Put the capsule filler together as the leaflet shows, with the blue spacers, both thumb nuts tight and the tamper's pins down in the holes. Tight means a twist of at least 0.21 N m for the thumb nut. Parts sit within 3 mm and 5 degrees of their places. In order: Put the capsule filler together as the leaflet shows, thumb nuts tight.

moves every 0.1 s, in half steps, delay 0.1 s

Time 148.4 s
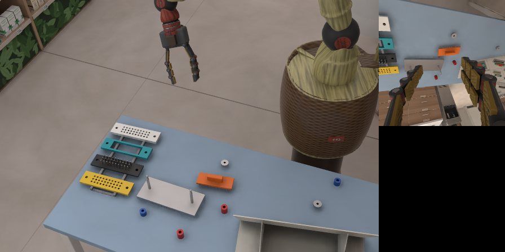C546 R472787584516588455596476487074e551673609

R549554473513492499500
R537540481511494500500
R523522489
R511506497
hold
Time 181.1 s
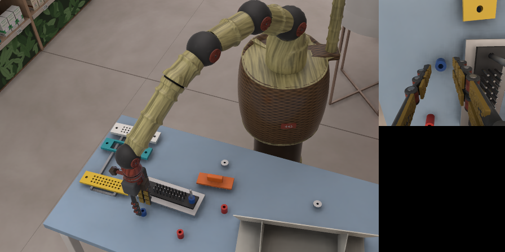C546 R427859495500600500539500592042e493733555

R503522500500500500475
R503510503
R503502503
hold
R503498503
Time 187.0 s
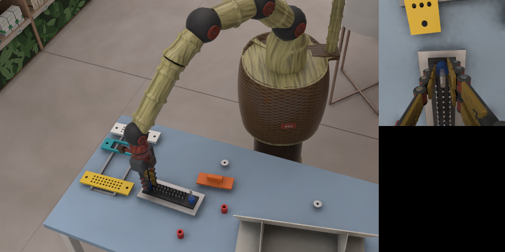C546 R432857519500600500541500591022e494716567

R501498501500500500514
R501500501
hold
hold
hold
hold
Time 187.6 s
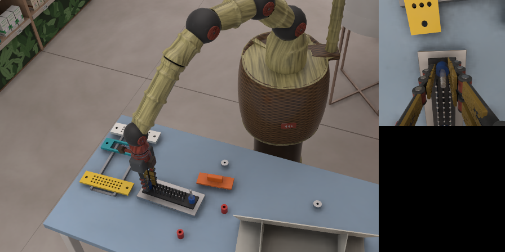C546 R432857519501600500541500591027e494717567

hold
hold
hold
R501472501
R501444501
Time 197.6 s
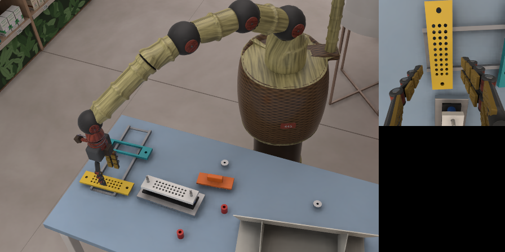C546 R393849528501600500535500594074e478732574

R479532509
R496518504
R503504503500498503500
hold
R504496501
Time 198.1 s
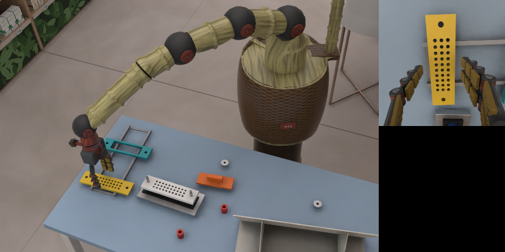C546 R388855530500600500534500594074e474743575

R501498501
R503510503
R506522503
R506526503
R506520503499502501476
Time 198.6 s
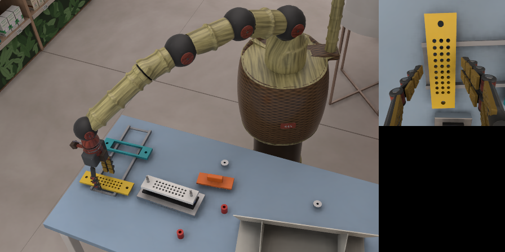C546 R388859530500600500534500594074e474746574

R503510503
R503504503
hold
hold
hold
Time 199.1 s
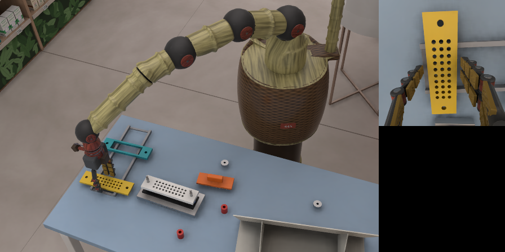C546 R388862530500600500534500594069e474747574

hold
hold
hold
hold
R506496503500500500492
hold
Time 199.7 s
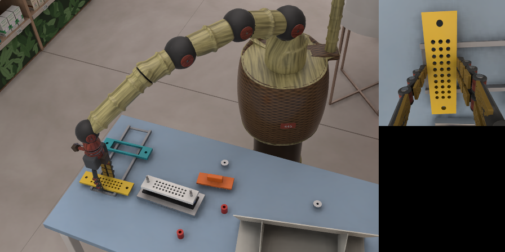C546 R388862530500600500534500594056e474747574

hold
R503496503
R503482503
R503458503
R506424500
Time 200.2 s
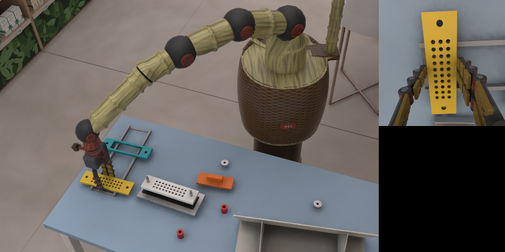C546 R388860530500600500534500594056e474747574

R513398499500502500500
R534396495
R562410487501504499500
R587438478501504499500
R602466471501504499500
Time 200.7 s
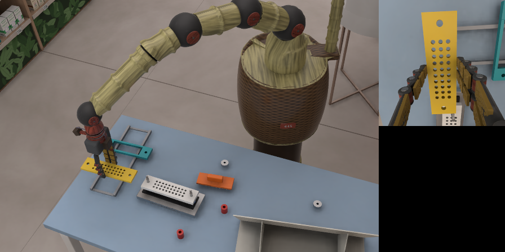C546 R400836526499600499537501593056e483720574

R611488471
R611496471500502497500
R611498471500504497500
R611498471
R611496471500502500500
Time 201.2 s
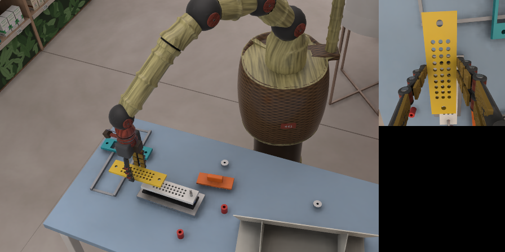C546 R426836518499600500539500592056e495707571

R609498472500504500500
R597502476
R571508482
R541506488
R518504499
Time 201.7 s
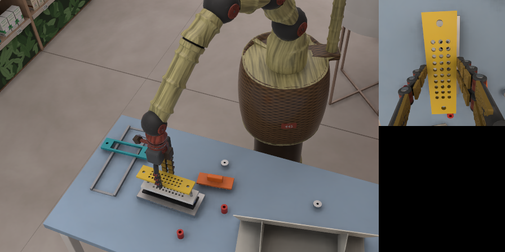C546 R450837511499600500541500591056e508699566

hold
R501494504499500499500
hold
hold
R503502500
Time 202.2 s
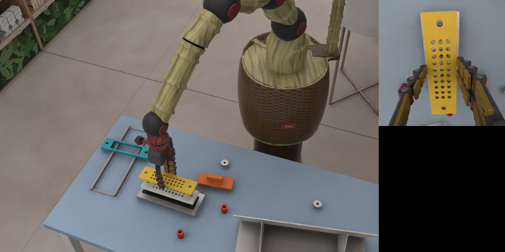C546 R451838511500600500541500591056e509699566

R503510500
R501516501
R503520503
R503522503
R503522503
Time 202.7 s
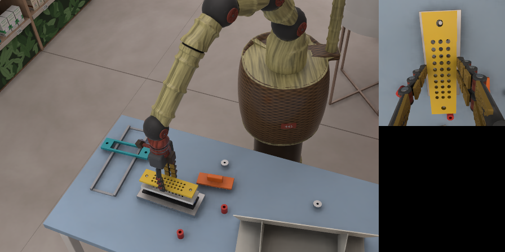C546 R451844511500600500541500591056e507702565

R503522503
R503522503
R501518501
R501510501
hold
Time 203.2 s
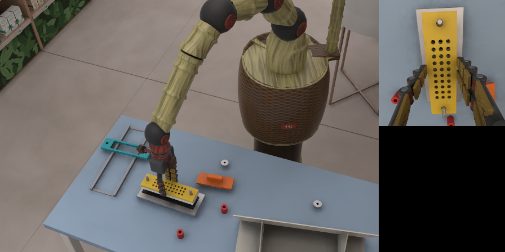C546 R451849511500600500541500591056e505706563

hold
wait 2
R503500503500502500512
hold
hold
R501502501500500500500
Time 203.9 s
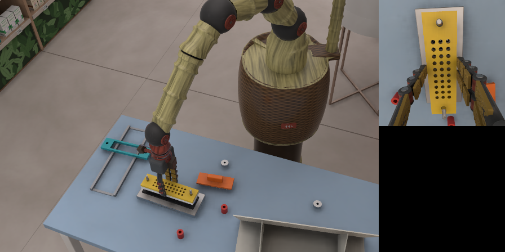C546 R451849511500600500542500591056e505706563

hold
hold
hold
hold
hold
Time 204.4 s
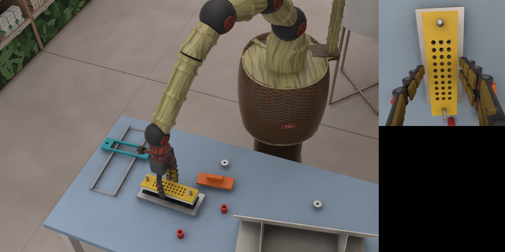C546 R451850511500600500542500591068e505706563

hold
hold
R503470503
R500442506500500500506
R490420515500498500500
R480418534500496500500
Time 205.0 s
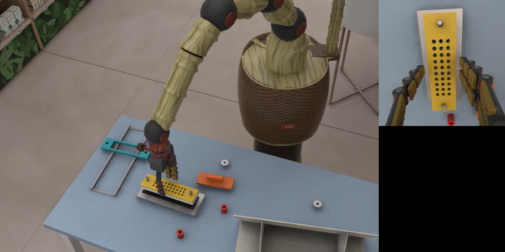C546 R450845511500600500542500591068e507703565

R459440556
R445474575500498500500
R437508588501498499500
R435522588501496499500
R436528586
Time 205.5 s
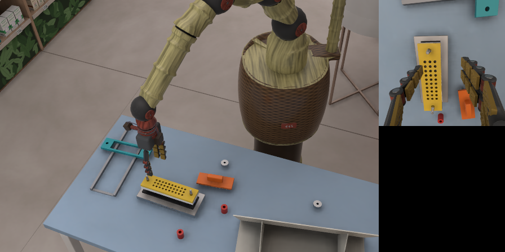C546 R439834527500600499539501592074e503696575

R438524585501498501500
R437524588500498503500
R437524588500498503500
R437526588501498501500
R436528586501496501500
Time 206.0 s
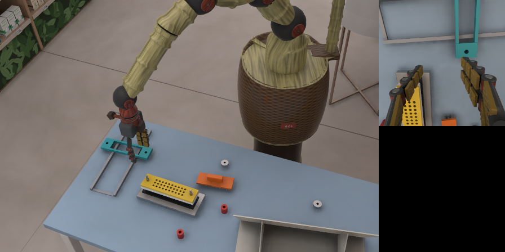C546 R421842550500600499537500593074e492703586

R436532584
R442532578500498503500
R458534557500498503500
R477532536
R493518515
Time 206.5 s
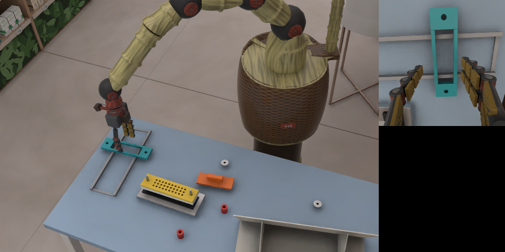C546 R405851570500600499534500594074e481713595

R499502504501500501500
R501496501
hold
hold
hold
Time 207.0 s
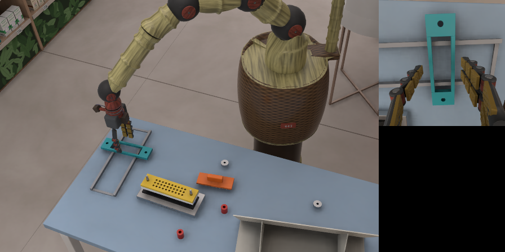C546 R403854572500600500534500594074e479715596

R503510503
R504524501
R504530501
R501524501500500500476
R501514501
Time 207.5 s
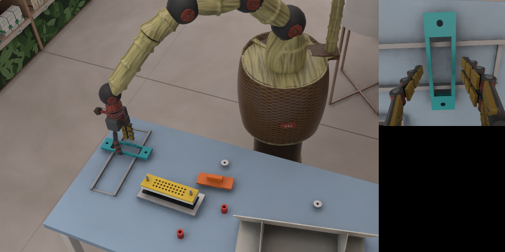C546 R403860572500600500534500594074e477719595

R501502501
R504498501499500501500
hold
R503496503
hold
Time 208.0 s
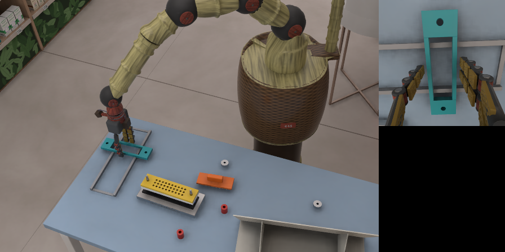C546 R404862572500600500534500594061e477720595

hold
hold
hold
R501496501500500500493
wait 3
R509472495500500500504
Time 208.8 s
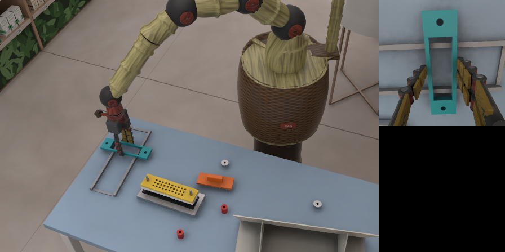C546 R403861572500600500534500594055e477720595

R516450485
R533434462500502500500
R553438443
R561444428500504500500
R564456419
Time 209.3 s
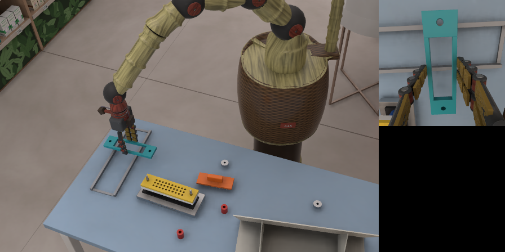C546 R411849562499600500535500594056e484710592

R565462418
R567464419499502499500
R565462421
R567462422499502499500
R568462421
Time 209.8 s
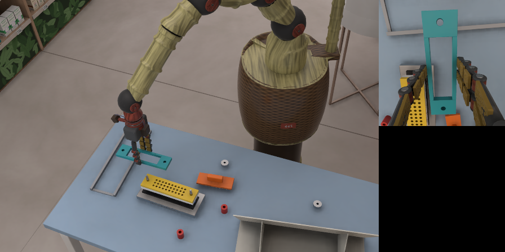C546 R430839538499600500538500593056e498699580

R567464419499502499500
R565466418500504500500
R564470422
R556486432499502499500
R543502447499502499500
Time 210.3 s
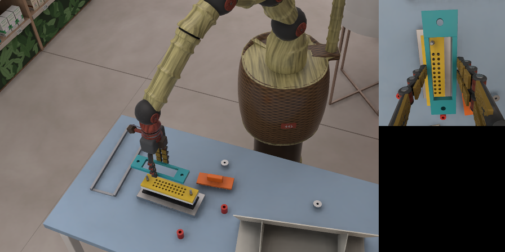C546 R447832516499600500540500592056e508695570

R527520468
R517530483
R509522495
R503504500
hold
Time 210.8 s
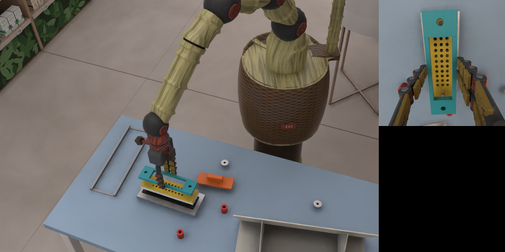C546 R451838511500600500541500591056e509699566

hold
R503502503
R503508503
R503516503
R501520501
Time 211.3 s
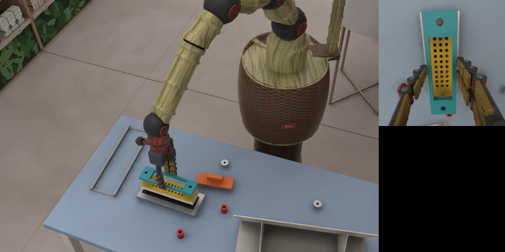C546 R451839511500600500541500591056e508699566

R501526501
R501528501
R503522503
R503512503
R503500503
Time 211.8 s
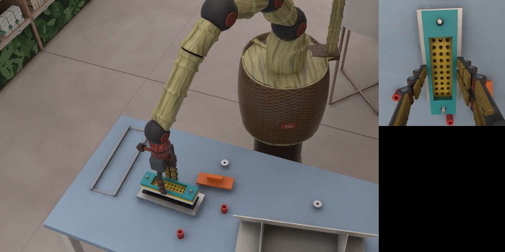C546 R451847511500600500541500591056e506704564

hold
R503496503
hold
R501496501500502500513
R501498501
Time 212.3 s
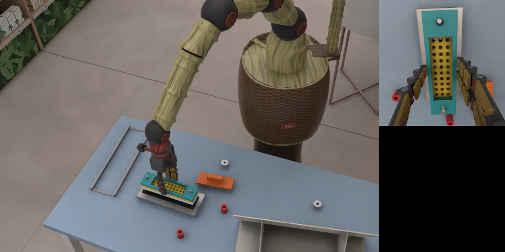C546 R451847511500600500541500591056e506704564

R503498503500500500500
hold
hold
R501498501
hold
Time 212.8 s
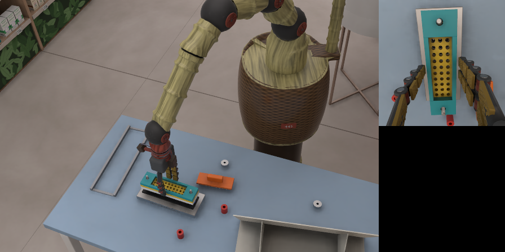C546 R451848511500600500541500591069e506705564

hold
hold
R507474504
R515452510500500500477
R535446525499498501500
R560460542500496500500
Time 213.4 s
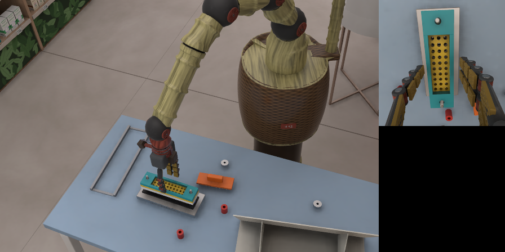C546 R453842512500600500541500591069e508701565

R578482552
R585500557501498499500
R588516560501498499500
R585518560501496499500
R585520560
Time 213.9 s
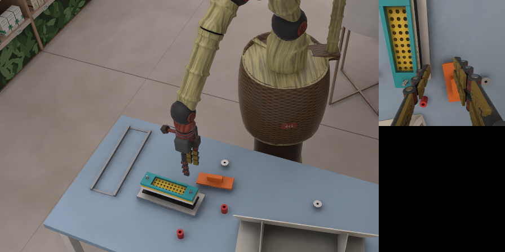C546 R476841528499600500538500592046e520688573

R587518558
R588520560500498497500
R585522560499496499500
R577532554500496500500
R566540545
